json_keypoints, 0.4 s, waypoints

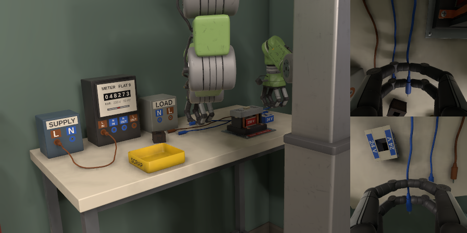R 463 -456 887, 0 -1 -100, 99 -12 0, 0, tips 18 -6 130, 18 4 130, -18 10 128, -18 -11 128. L 486 -76 886, 0 1 -100, -100 0 0, 0, tips 18 6 129, 18 -4 130, -18 -10 129, -18 11 129. Base. Camera -510 695 1218, 81 -54 -23, -57 -82 -6
{"right": {"points": [463.5, -454.9, 1006.9, 453.3, -454.7, 886.9, 473.2, -457.2, 886.9], "thumb": [17.9, -6.3, 129.7], "index": [18.4, 4.5, 130.1], "middle": [-18.4, 10.5, 128.1], "ring": [-18.4, -10.9, 128.4]}, "left": {"points": [486.3, -77.0, 1005.7, 476.1, -75.7, 885.7, 496.1, -75.7, 885.7], "thumb": [18.3, 5.8, 129.0], "index": [18.4, -4.4, 130.0], "middle": [-18.4, -10.4, 128.9], "ring": [-18.4, 11.1, 128.9]}, "base": [0.0, 0.0, 0.000]}

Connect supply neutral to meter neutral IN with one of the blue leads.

{"right": {"points": [471.4, -317.3, 1051.5, 464.1, -318.2, 931.3, 484.1, -318.1, 931.8], "thumb": [18.0, 13.8, 112.6], "index": [18.4, -25.1, 102.1], "middle": [-18.4, -18.7, 105.9], "ring": [-18.4, 18.4, 104.0]}, "left": {"points": [497.4, 40.8, 1050.2, 485.7, 43.0, 930.4, 505.6, 40.6, 930.1], "thumb": [18.2, -14.1, 113.0], "index": [18.4, 25.8, 101.8], "middle": [-18.4, 19.4, 105.4], "ring": [-18.4, -19.0, 104.6]}, "base": [0.1, -0.1, 0.000]}
